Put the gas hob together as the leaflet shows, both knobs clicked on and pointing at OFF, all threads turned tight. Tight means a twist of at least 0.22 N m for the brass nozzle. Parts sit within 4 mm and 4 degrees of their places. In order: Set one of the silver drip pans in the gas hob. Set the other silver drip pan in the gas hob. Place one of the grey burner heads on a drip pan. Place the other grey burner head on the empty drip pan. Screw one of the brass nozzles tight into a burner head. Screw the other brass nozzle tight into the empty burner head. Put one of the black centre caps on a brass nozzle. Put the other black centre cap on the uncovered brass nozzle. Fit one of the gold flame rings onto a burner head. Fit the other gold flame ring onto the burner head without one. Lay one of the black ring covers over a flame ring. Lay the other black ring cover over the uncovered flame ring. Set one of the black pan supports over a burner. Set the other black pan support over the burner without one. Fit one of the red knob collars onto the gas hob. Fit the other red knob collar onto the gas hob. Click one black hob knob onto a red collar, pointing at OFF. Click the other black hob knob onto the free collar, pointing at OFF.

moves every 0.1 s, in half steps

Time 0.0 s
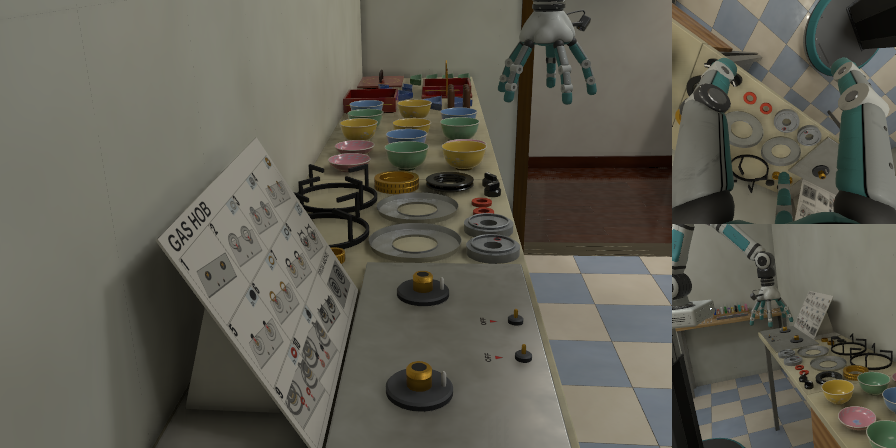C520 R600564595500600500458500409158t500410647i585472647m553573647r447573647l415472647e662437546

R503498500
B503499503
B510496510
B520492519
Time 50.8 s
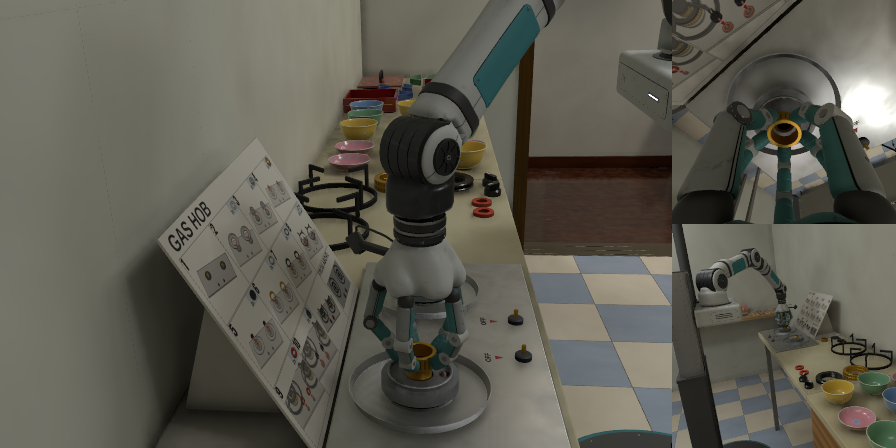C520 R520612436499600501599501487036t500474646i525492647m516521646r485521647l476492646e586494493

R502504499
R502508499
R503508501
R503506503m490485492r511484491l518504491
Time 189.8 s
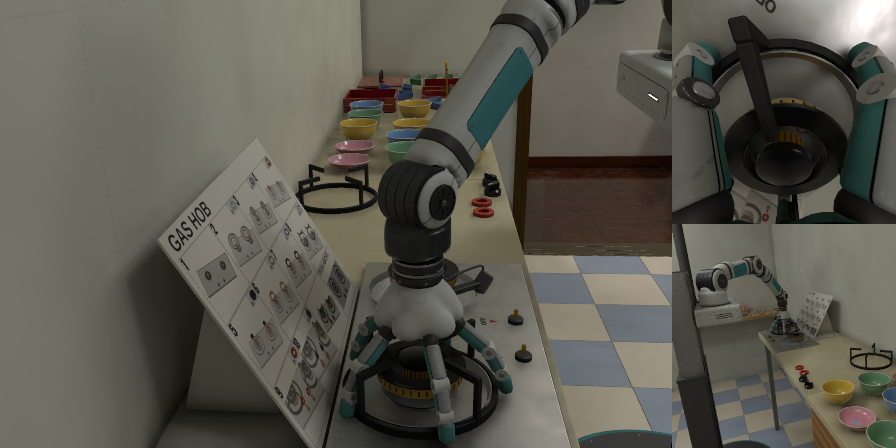C520 R520624436500600500456500410158t500396638i599468637m561583638r439583638l401469637e584504491

R501458502t500497497i503499497m502503497r498503497l496498497
R501440504t500496497i503499498r498503498l497499498
R503432507500502500500i501499499
R504440528i501500500m501501499
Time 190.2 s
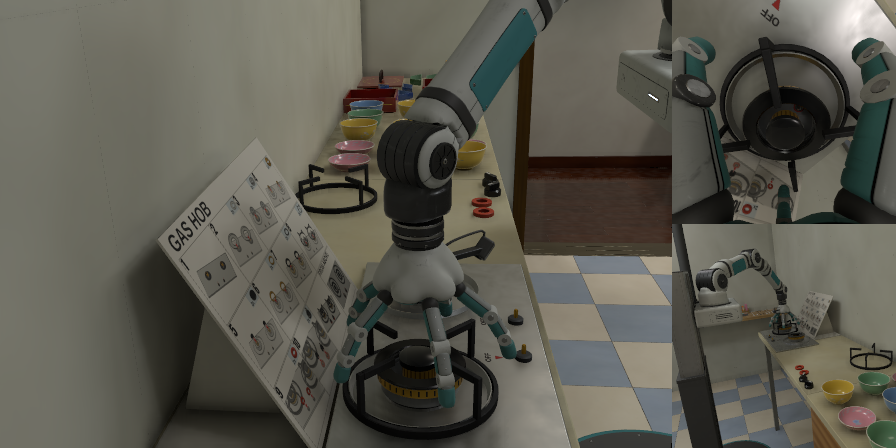C520 R520612437500600500456500410158t500392635i601467635m563586635r437586635l399467635e585495493

R507456553m500501500
R506470579m500501500l499499500
R509482597r500501500
R511490607
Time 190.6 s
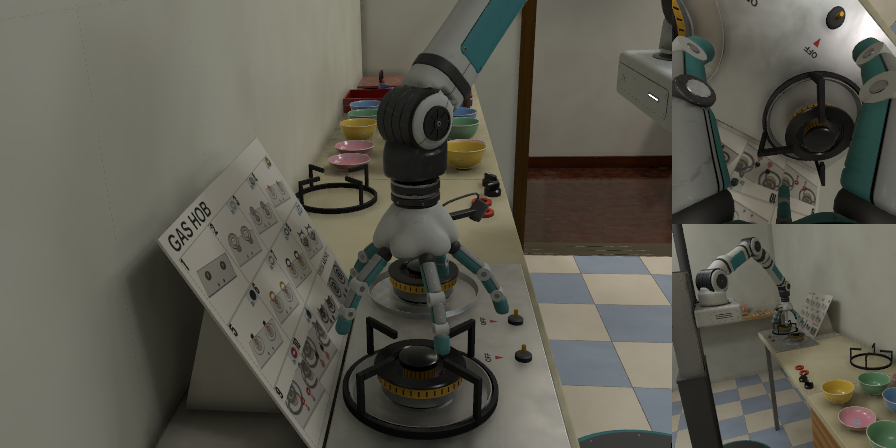C520 R521606456500600499456499410158t500392634i602467635m563587635r437587635l397467635e586480501

R509494608
R508498606
R506498607
R504498607
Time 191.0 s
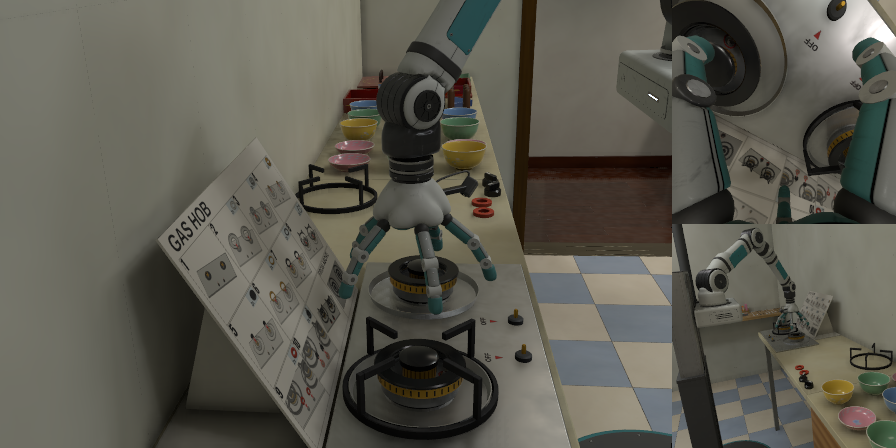C520 R522606479500600499456499410158t500392634i602467635m563587635r437587635l397467635e585471512

R504498607
R502498606
R499496605
R497496606
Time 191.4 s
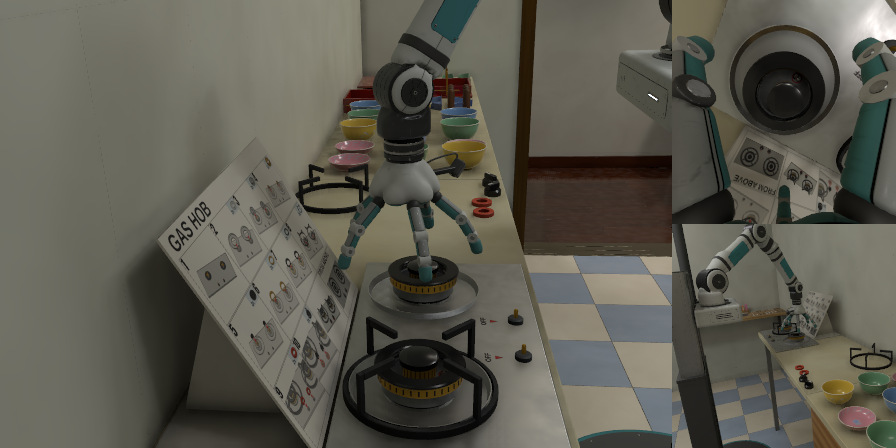C520 R522606503500600499456499410158t500392634i602467635m563587635r437587635l397467635e584465524

R498498608
R495498607
R493498605
R491498606
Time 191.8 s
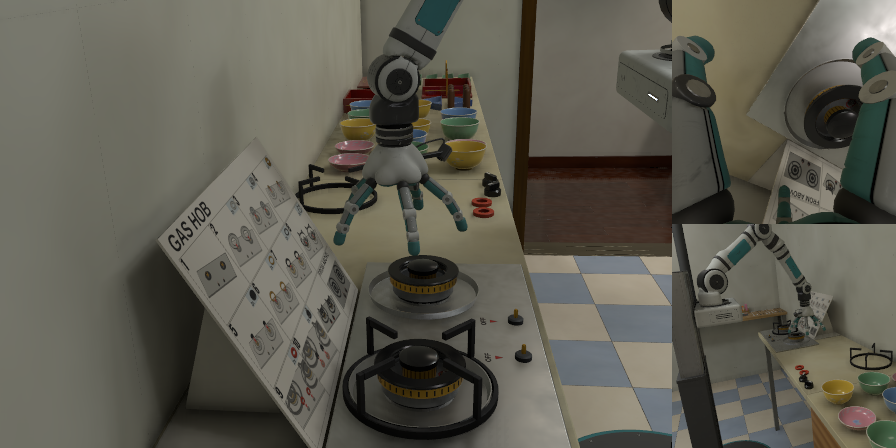C520 R520606526500600499456500410158t500392634i602467635m563587635r437587635l397467635e582463536

R489498607
R489498607
R488498605
R486498604
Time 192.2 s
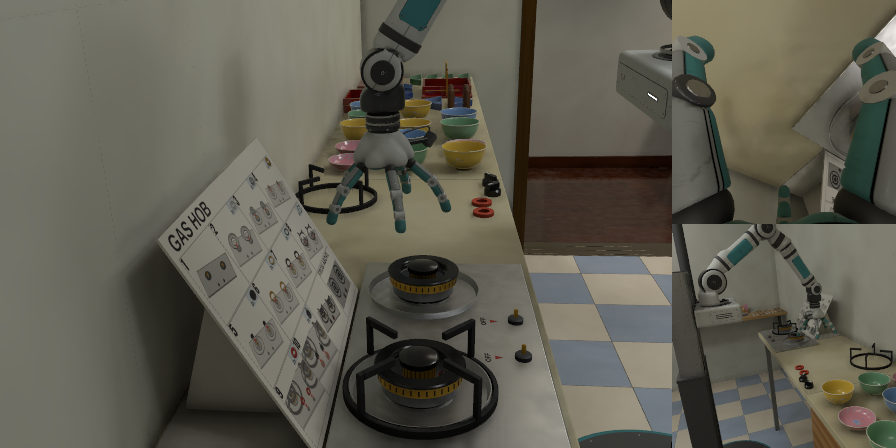C520 R517606550500600499456500410158t500392634i602467635m563587635r437587635l397467635e581463548

R484498604
R482498605
R480498604
R480498604
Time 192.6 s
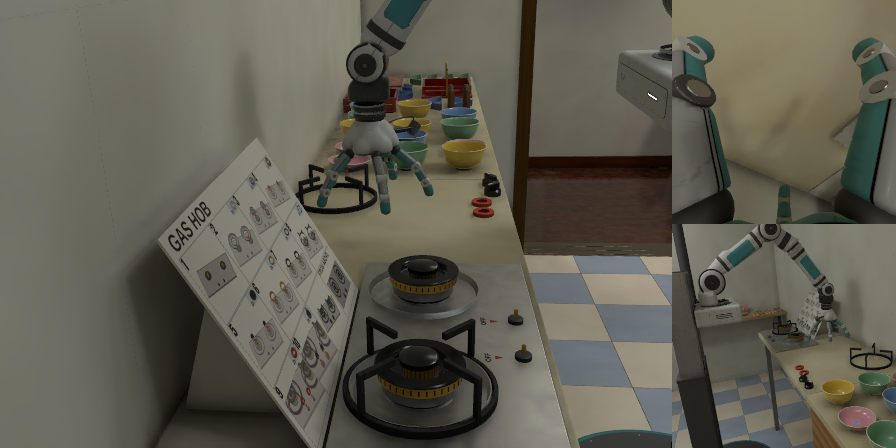C520 R512606573501600499456500410158t500392634i602467635m563587635r437587635l397467635e579467560

R480498604
R475498604501498502500
R474498602
R474498602
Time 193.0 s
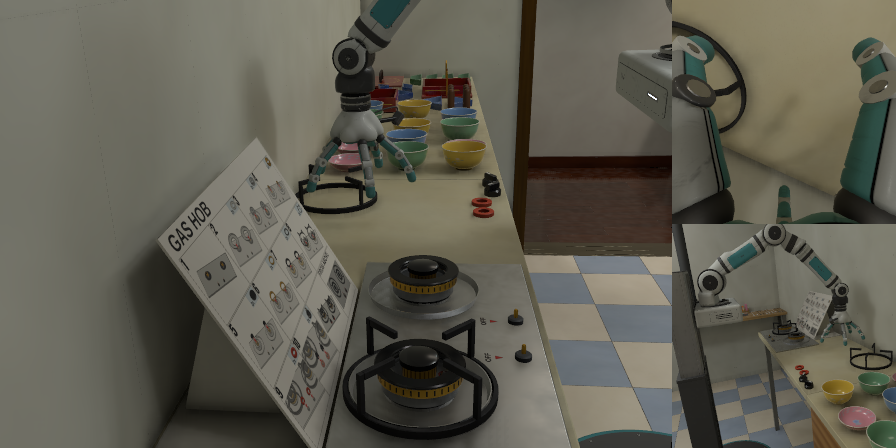C520 R507606596500600499457499410158t500392634i602467635m563587635r437587635l397467635e578473571

R472498602
R470500601
R469500599
R470500597
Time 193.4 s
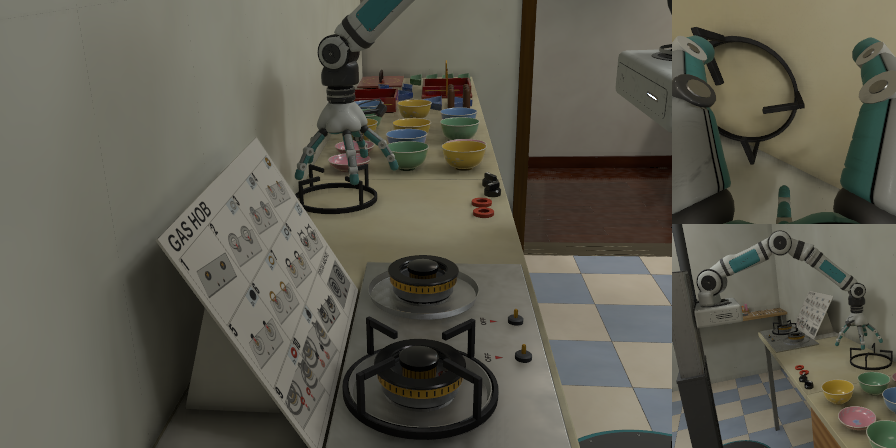C520 R500606619500600499457499410158t500392634i602467635m563587635r437587635l398467635e576484582

R472502590
R479508570
R486512548
R494508524
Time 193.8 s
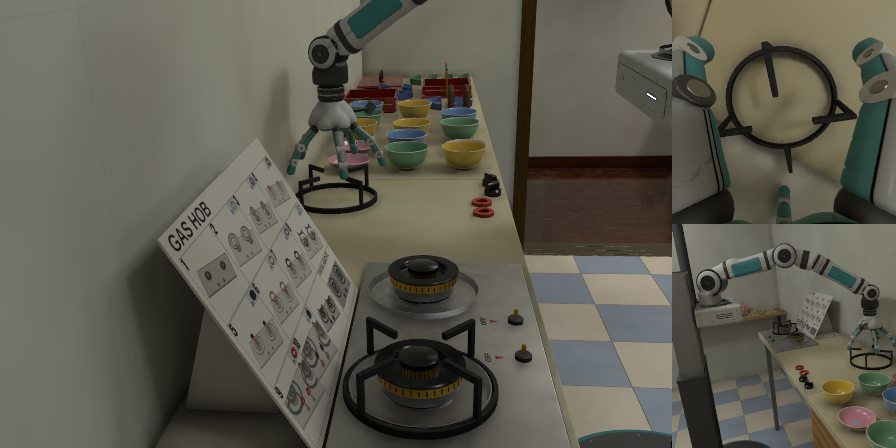C520 R495609633500600499457499410158t500392634i602467635m563587635r437587635l397466635e575498589

R498504507
hold
hold
R502498499
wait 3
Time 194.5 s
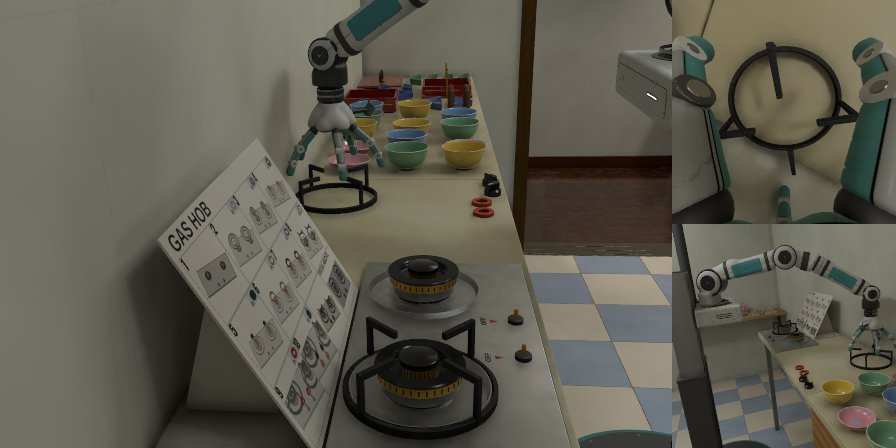C520 R495609633500600500456500410158t500392634i602467635m563587635r437587635l398467635e575499590

R503498497
hold
hold
hold
R501516497
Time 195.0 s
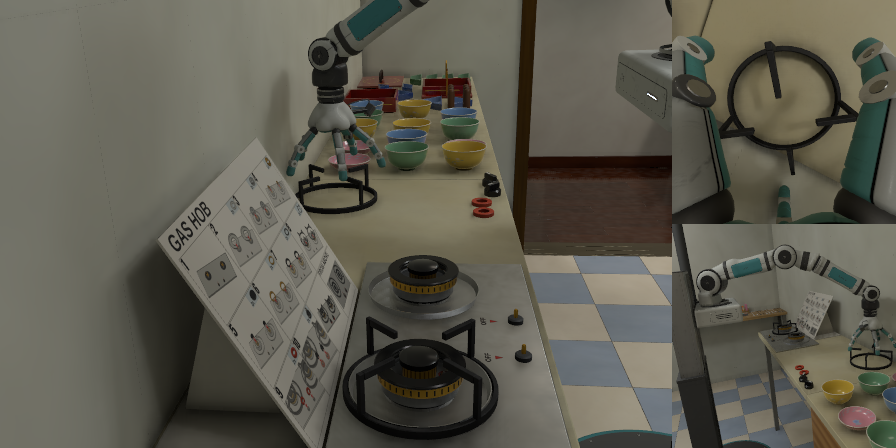C520 R495609633500600500456500410158t500392634i602467635m563587635r437587635l398467635e575499590

R501536497
R501554497
R502562499
R502556499
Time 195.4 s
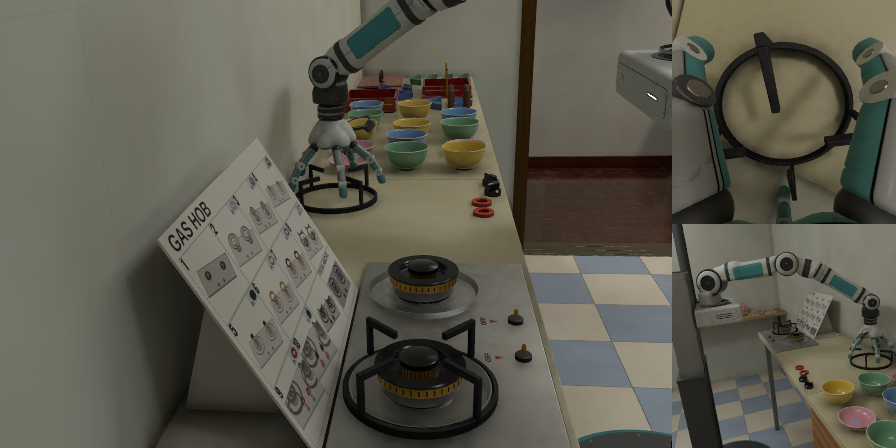C520 R495621632500600500456500410158t500392634i602467635m563587635r437587635l397467635e573508590

R504544499t500501501i498500501m499499501r502497502l500500499
R504526499t500505504i495501504m497496504r504494505l503501502
R502512499t500508506i492502506m495493506r505492506l506502504
Rt500510508i491503507m494492507r503496504l509503507
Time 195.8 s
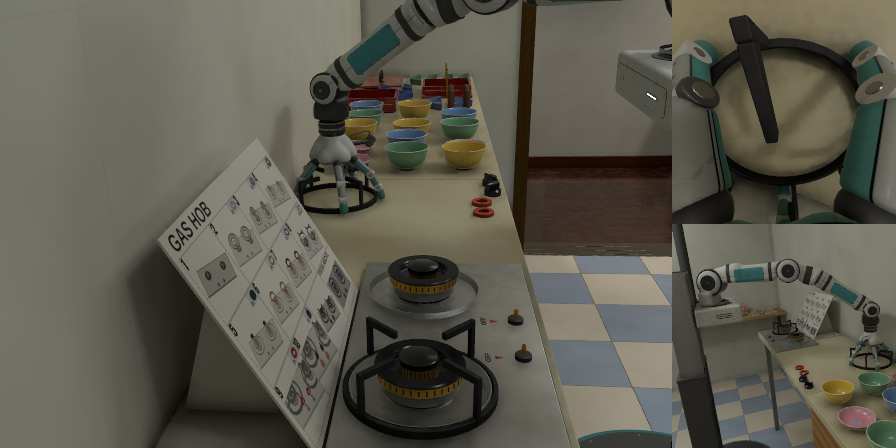C520 R495627632500600500456500410158t500396638i599468638m561584638r439583639l400467637e573514591

Rt500499500i500500499m499498502r500501500l505502504
Rt500502500i496501502m499498501r502498501l501500500
Rt500509504i485505507m492488507r509488507l511503505
Rt500519508i472509511m483477510r517477510l523507509
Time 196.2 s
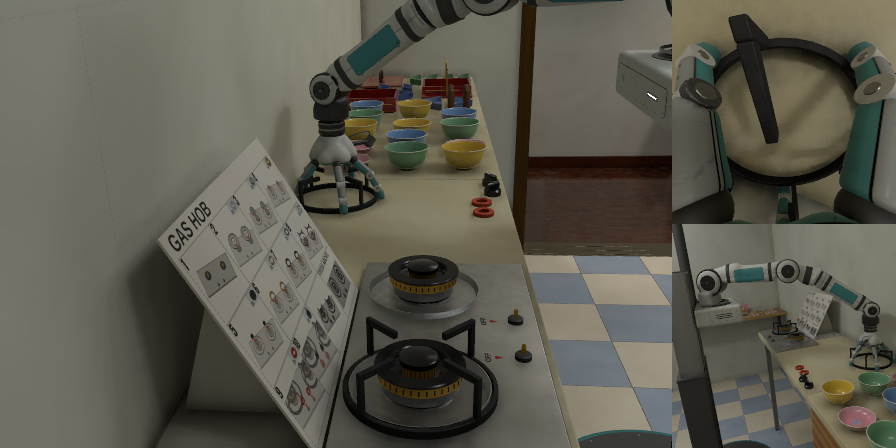C520 R495627632500600500456500410158t500397639i598468638m560583639r440582639l403468639e573514591

Rt500524509i463512512m478470511r522470511l532510511
R504498499
R505484490r521472510
R508468476t500523508
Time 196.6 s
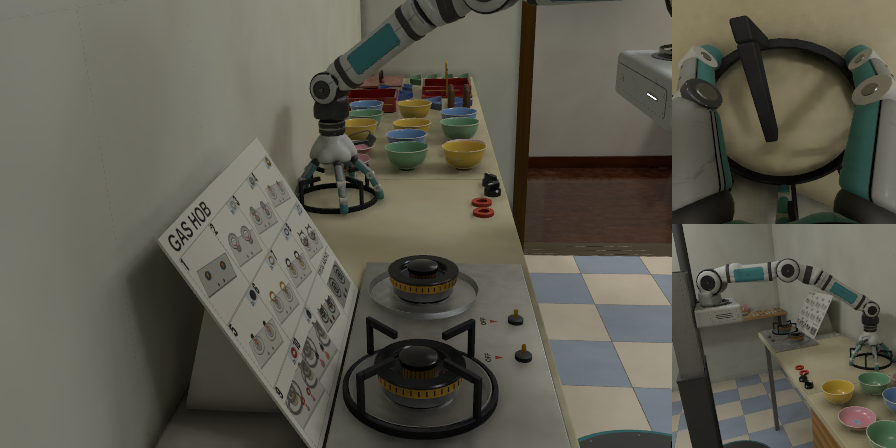C520 R495627631501600499456500410158t500398639i597469639m559581640r441581640l404469639e573512590

R514456448
R525454418
R528462399
R529472395
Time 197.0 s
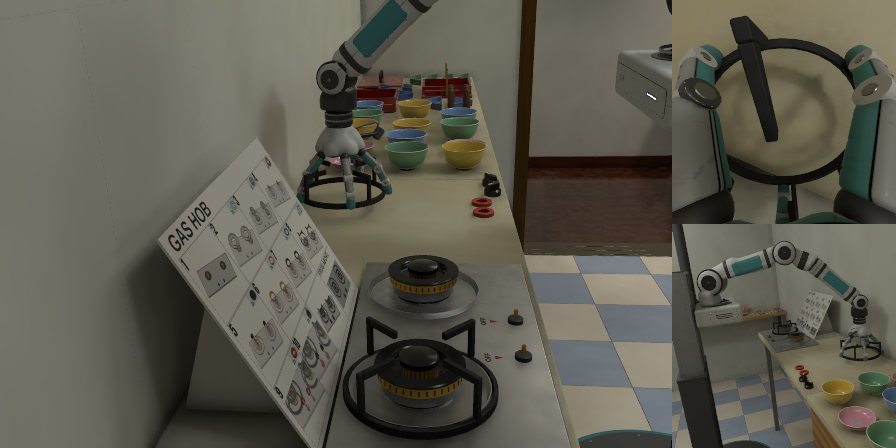C520 R499619615499600500456500410158t500398639i597469639m559581640r441581640l404469639e573493583

R529480395
R529482395
R529482395
R531480396
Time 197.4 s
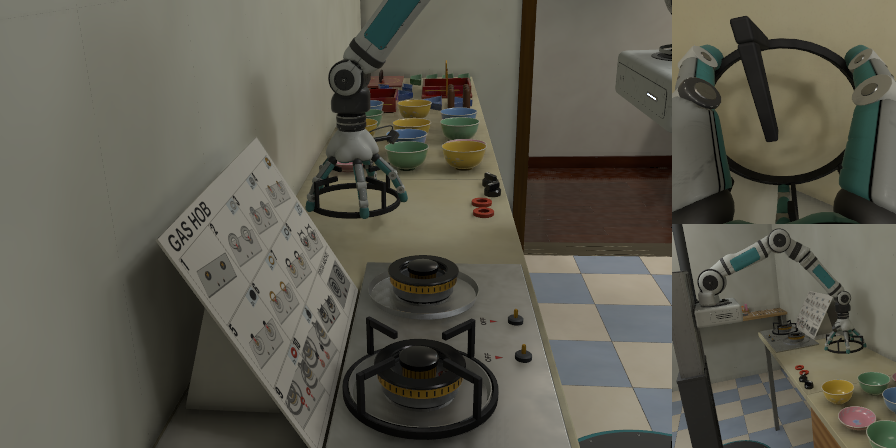C520 R505616592500600500456500410158t500398639i597469639m559581640r441581640l404469639e574480571

R531482396
R529482395
R529482395
R529482397
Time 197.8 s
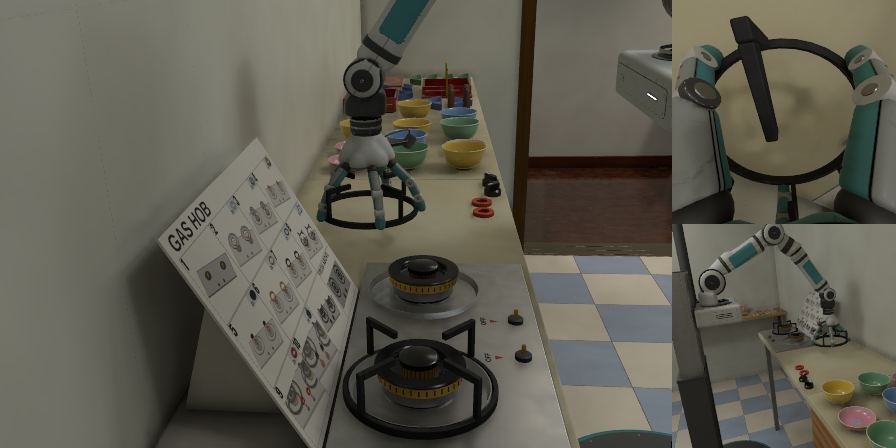C520 R512613568500600500456500410158t500399639i597469639m559581640r441581640l404469639e576471559

R531482396
R529482397
R529482397t500524509i465510511m479472510r522472510
R529482397
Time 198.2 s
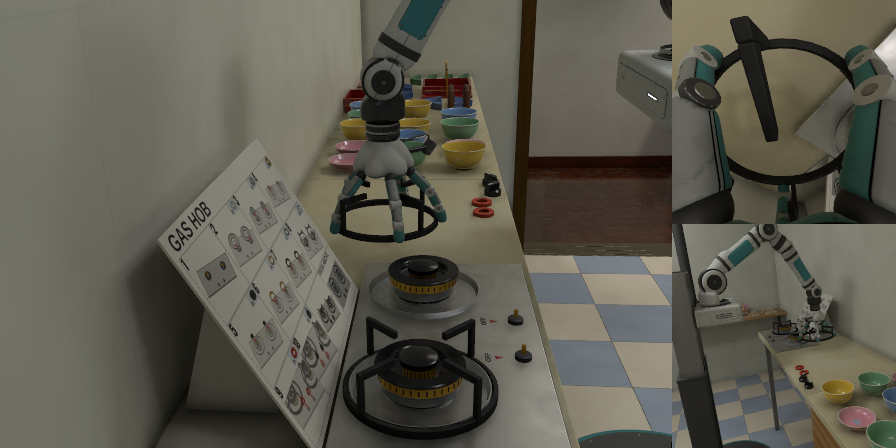C520 R518610545500600500456500410158t500398639i597469639m559581640r441581640l404469639e579465546

R529482397
R529482397
R529484397
R530486399
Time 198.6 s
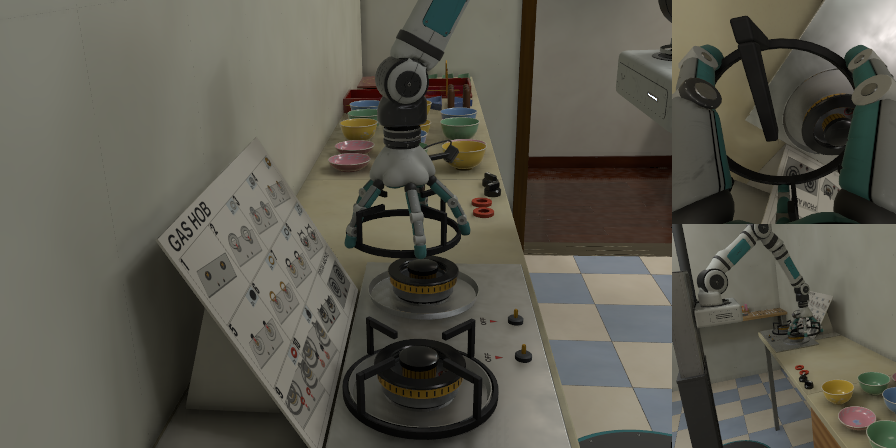C520 R524607521500600500456500410158t500398639i597469639m559581640r441581640l404469639e584462534

R528496406
R525510420
R515530449
R507546478
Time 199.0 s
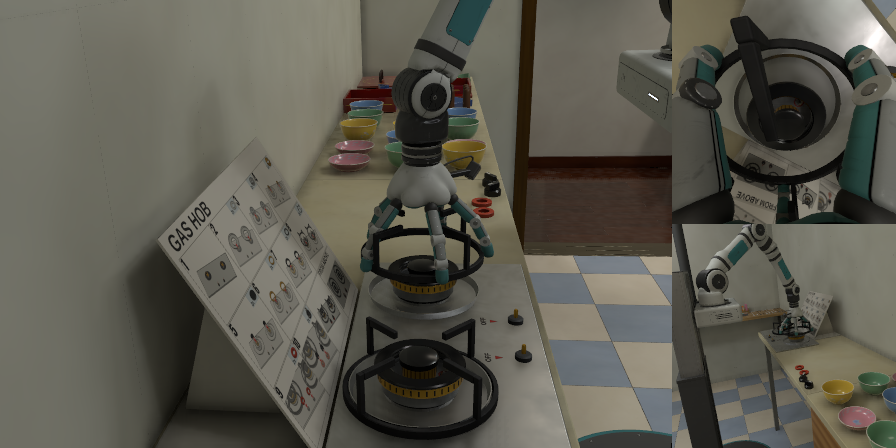C520 R529610503500600500456500410158t500398639i597469639m559581640r441581640l404469639e584464524

R503552497
R503544501
R503524503
R503506501
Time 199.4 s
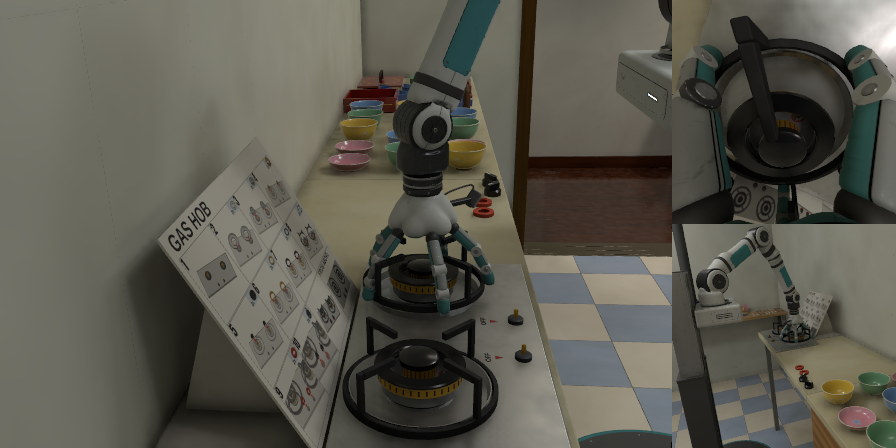C520 R529620503500600500456500410158t500398639i597469639m559581640r441581640l404469639e580471522

R501498502
R501496502i464509511m479473510l530509510
hold
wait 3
R501494504
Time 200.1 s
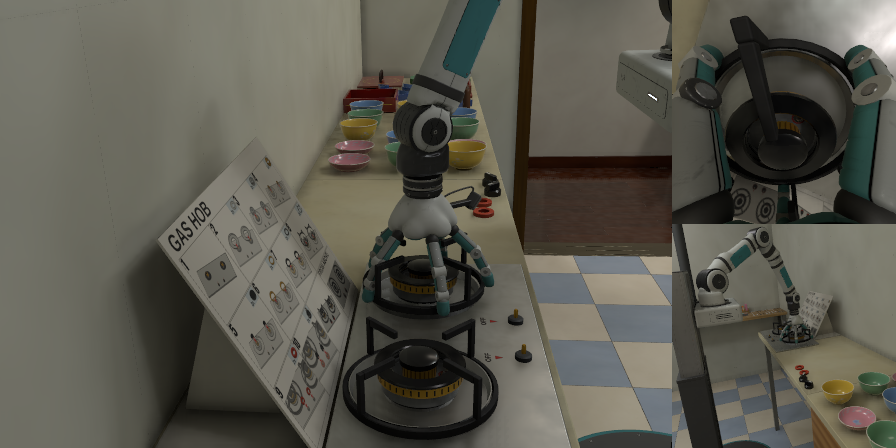C520 R529621503500600500456500410158t500398639i596469639m559581640r441581640l404469639e580471522

hold
hold
hold
R503496503500502500500
R503500503
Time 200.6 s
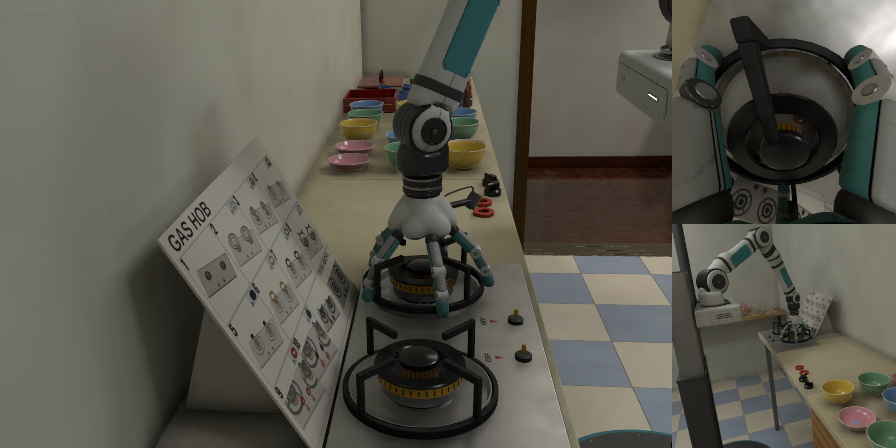C520 R529621503500600500456500410158t500398639i596469639m559581640r441581640l404469639e580471522

R503504501
R503506501
R503508501
R503508501
